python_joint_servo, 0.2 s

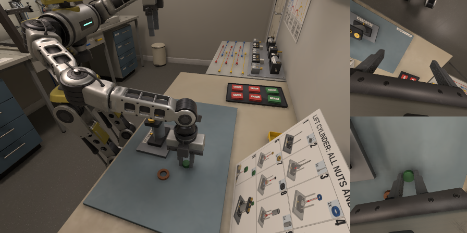R joints 68 45 -77 45 -99 77 -80, 540 -440 27, 0 0 -100, 98 -19 0, 25. L joints 113 8 -84 82 -68 101 -103, 403 -26 359, 0 0 -100, 0 100 0, 110. Torso joints 432. Base. Camera 553 -843 526, -8 80 -60, 100 7 -5
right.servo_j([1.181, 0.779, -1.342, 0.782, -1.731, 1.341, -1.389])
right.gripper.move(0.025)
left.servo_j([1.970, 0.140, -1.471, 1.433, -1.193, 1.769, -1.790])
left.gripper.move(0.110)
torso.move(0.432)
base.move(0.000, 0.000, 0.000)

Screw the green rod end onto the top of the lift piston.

right.servo_j([1.186, 0.784, -1.341, 0.792, -1.731, 1.348, -1.385])
right.gripper.move(0.000)
